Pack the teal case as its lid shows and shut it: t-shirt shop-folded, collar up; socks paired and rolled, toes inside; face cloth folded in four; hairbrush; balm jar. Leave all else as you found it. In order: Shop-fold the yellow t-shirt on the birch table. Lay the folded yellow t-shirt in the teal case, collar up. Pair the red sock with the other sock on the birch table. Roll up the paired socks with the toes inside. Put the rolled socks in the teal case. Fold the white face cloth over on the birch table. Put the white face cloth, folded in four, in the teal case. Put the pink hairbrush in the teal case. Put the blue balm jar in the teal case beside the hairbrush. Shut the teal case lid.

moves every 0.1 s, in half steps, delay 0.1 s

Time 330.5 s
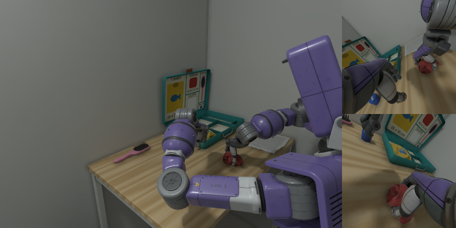C518 R572637484500600502490498599043t515521624i521578626m504582625r488580622e646579481 L534610477508599515453517414039t515480624i521426625m504426625r487425622e502599385

Rt500507499i500494499m500494499r500494500
Rt500506499i500495499m500495499r500494500
Rt500505499i500495499m500495499r500495500
Rm500496500r500496500
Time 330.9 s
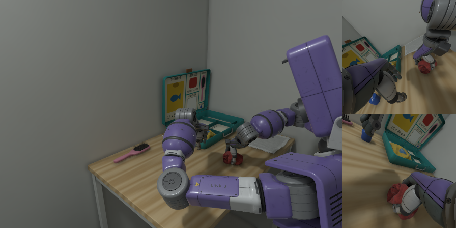C518 R572637484500600502490498599030t516528623i521572625m504575624r488573622e646579481 L534610477508599515453517414039t515480624i521426625m504426625r487425622e502599385

Rt500501500i500498500r500497500
Rt500499501i500500501r500497500
Rt499497501
Rr500498500
Rm500499501
Rt500498501
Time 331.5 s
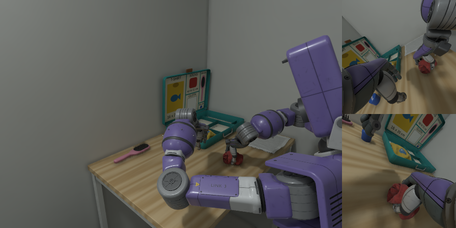C518 R572637484500600502490498599028t515528623i521570625m504571625r488567622e646579481 L534610477508599515453517414039t515480624i521426625m504426625r487425622e502599385

Ri500501500r500499500
hold
R500498500i500499500r500498500
R500492500502498501500i500499500
R501486503e503488499
R501482503e501484498
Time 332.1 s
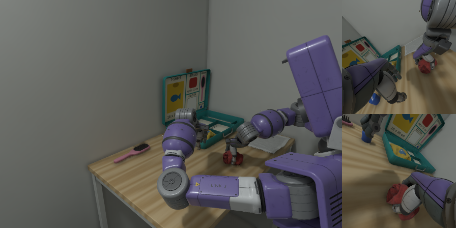C518 R572635484500600503489497599029t515526624i521569625m504570625r488565622e646578481 L534610477508599515453517414039t515480624i521426625m504426625r487425622e502599385

R499480502500498500500e501488498
R499478502502498501500e501488498
R499478502502498501500e501488498
R500480500503498499500e501490498
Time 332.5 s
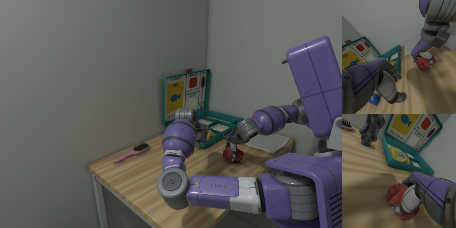C518 R572631484500600503488497599029t515526624i521569625m504570625r488565622e647575481 L534610477508599515453517414039t515480624i521426625m504426625r487425622e502599385

R500478500e505484498
R500480500502498501500
R499482502
R499486502
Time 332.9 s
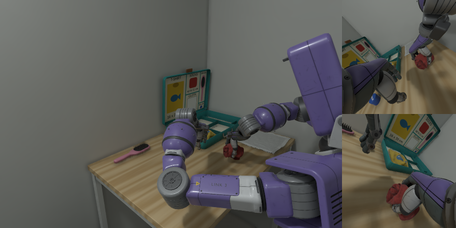C518 R572627484499600505487495599029t515526624i521569625m504570625r488565622e647573480 L534610477508599515452517414039t515480624i521426625m504426625r487425622e502598385

R499488502
hold
hold
hold
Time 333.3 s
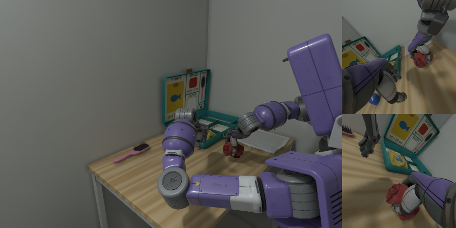C518 R572625485499600505487495599029t515526624i521569625m504570625r488565622e647572480 L534610477508599515453517414039t515480624i521426625m504426625r487425622e502598385

R501486512503494499500
R501470525504490500500
R501460534504490502500
R504462538504490502500
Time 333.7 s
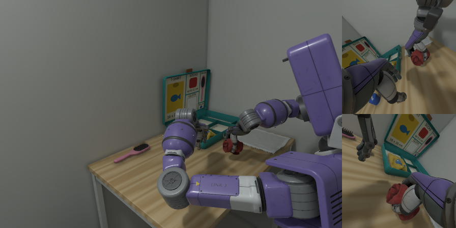C518 R572620489499600507481493598029t515526624i521569625m504570625r488565622e650570480 L534610477508599515453517414039t515480624i521426625m504426625r487425622e502598385

R504466542506488501500
R504470547506488501500
R505476552505488503500
R506480559505488503500e530498502
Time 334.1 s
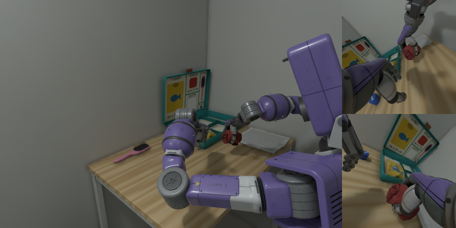C518 R572614498498599510474489596029t515526624i521569625m504570625r488565622e655569481 L534610477508599515453517414039t515480624i521426625m504426625r487425622e502598385

R509484563504488502500e530500502
R511486564504486502500e530502502
R511486564505486503500
R512492562504488502500
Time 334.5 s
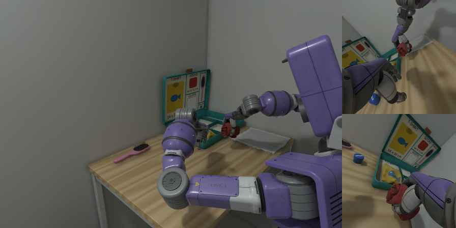C518 R575610513495599513463486592029t515526624i521569625m504570625r488565622e663569481 L534610477508599515453517414039t515480624i521426625m504426625r487425622e502599385

R512494557504490502500
R512496555504492502500
R511496550504492502500
R511498546504492502500
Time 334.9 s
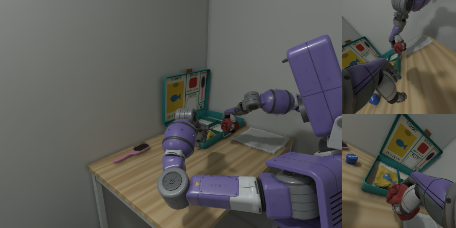C518 R577609525493599515457484589029t515526624i521569625m504570625r488565622e666571481 L534610477508599515453517414039t515480624i521426625m504426625r487425622e502599385

R506500528
hold
hold
hold
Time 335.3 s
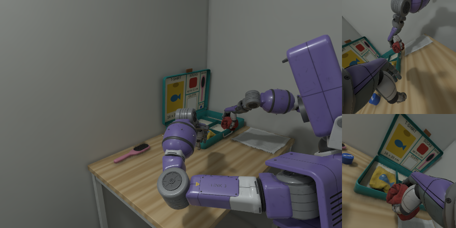C518 R578609529492598516456482588029t515526624i521569625m504570625r488565622e667572482 L534610477508599515453517414039t515480624i521426625m504426625r487425622e502599385

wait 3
B501500500
B502500500
B503500500
B504499501
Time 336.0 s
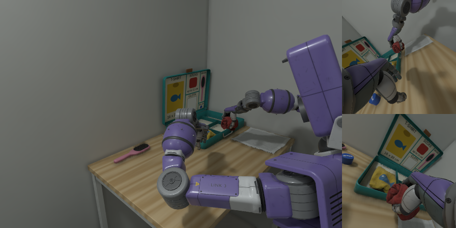C518 R578609529492598516456482588029t515526624i521569625m504570625r488565622e666572482 L534610477508599515453517414039t515480624i521426625m504426625r487425622e502599385

B506499501
B507499501
B508499501
B509498501
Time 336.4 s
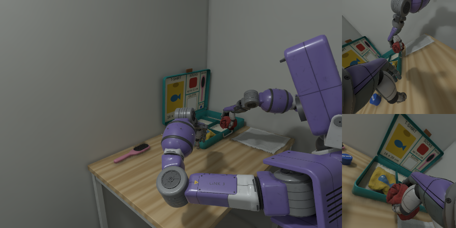C518 R577609532492598516455482588029t515526624i521569625m504570625r488565622e665572485 L532610479508599515453517414039t515480624i521426625m504426625r487425622e500599388

B510498502
B510498502
B510498501
B510498501
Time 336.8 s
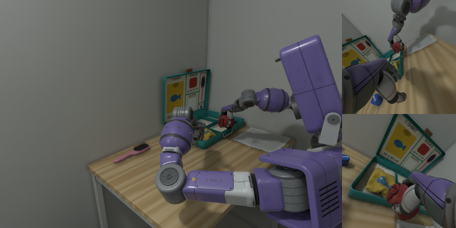C518 R575609535492598516455482588029t515526624i521569625m504570625r488565622e663572490 L531610483508599515453517413039t515480624i521426625m504426625r487425622e499599392

B510498502
B509499502
B508499501
B507499501
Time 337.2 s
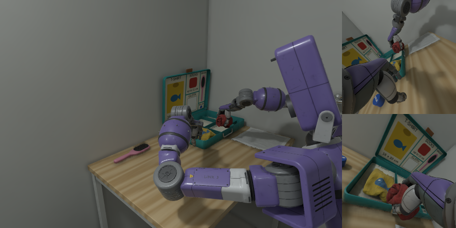C518 R573609539492598516455482587029t515526624i521569625m504570625r488565622e662572493 L529610486508599515454517413039t515480624i521426625m504426625r487425622e498599394

B506499501
B505499501
B504499500
hold
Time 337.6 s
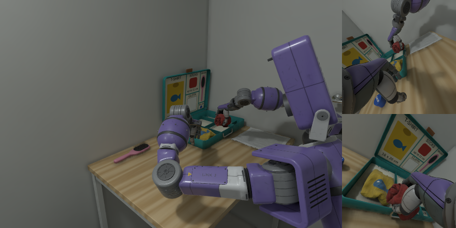C518 R571609541492598516454482587029t515526624i521569625m504570625r488565622e661572496 L528610489508599515454517413039t515480624i521426625m504426625r487425622e497599397

hold
B501500501
B503500501
B505499501
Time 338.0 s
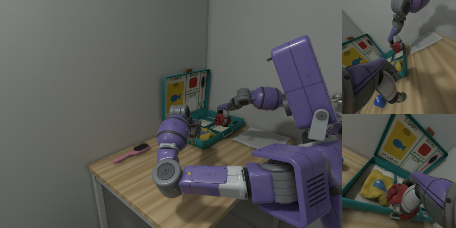C518 R571609542492598516454482587029t515526624i521569625m504570625r488565622e660572496 L528610489508599515454517413039t515480624i521426625m504426625r487425622e497599397

B506499500
B508498501
B509498501
B509498502
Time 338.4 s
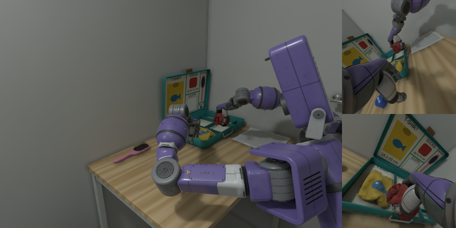C518 R570609545492598516454482587029t515526624i521569625m504570625r488565622e659572500 L527610492508599515454517413039t515480624i521426625m504426625r487425622e496599400

B509499501
B510499501
B510498502
B510498502
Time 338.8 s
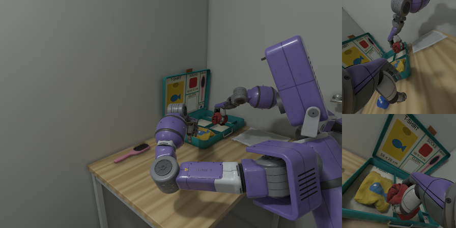C518 R568609548492598516454482587029t515526624i521569625m504570625r488565622e657572504 L525610495508599515454517413039t515480624i521426625m504426625r487425622e495599403

B510498501
B509498501
R500500500 B508499501
B506499501
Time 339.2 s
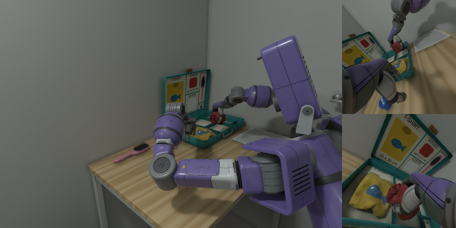C518 R566609552492598516453482587029t515526624i521569625m504570625r488565622e656572508 L523610499508599515455517412039t515480624i521426625m504426625r487425622e493599407

B505499501
B504499501
hold
hold
